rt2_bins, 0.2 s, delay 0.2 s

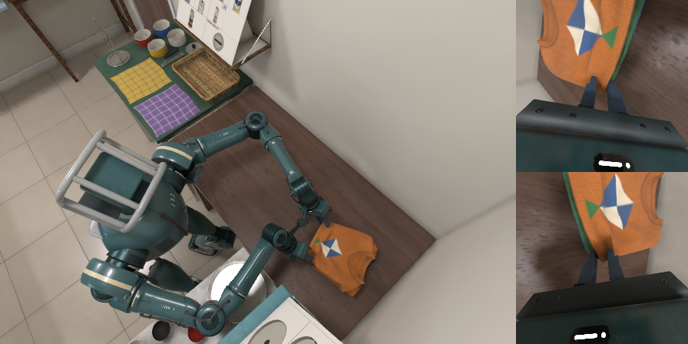R 580 76 73, 58 3 -82, 81 -18 56, 20. L 610 219 69, 53 -16 -83, -82 17 -55, 20. Base. Camera 542 -180 1143, -20 44 -88, 94 33 -5

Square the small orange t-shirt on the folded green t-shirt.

0 118 130 132 130 136 128 178 118 130 132 130 136 128 178 128 128 128
